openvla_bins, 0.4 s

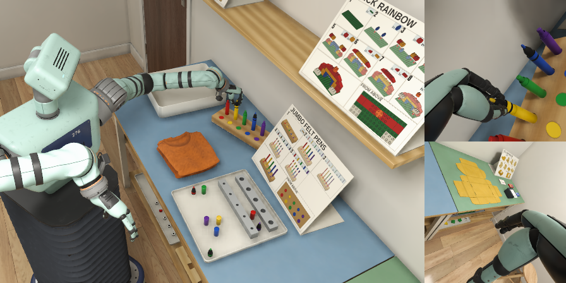R -230 209 1058, -5 74 67, 81 42 -41, 81, tips 13 -10 103, 18 89 104, 3 90 105. L 105 -172 1903, 7 64 76, -93 31 -18, 5, tips 13 -34 105, 19 -54 107, 3 -49 106. Base. Camera 2064, 5 -74 -67

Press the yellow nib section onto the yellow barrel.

128 128 128 128 128 128 255 128 128 128 128 128 128 128 128 128 131 127 133 106 116 140 0 128 128 128 128 128 128 128 128 128 128 128 128
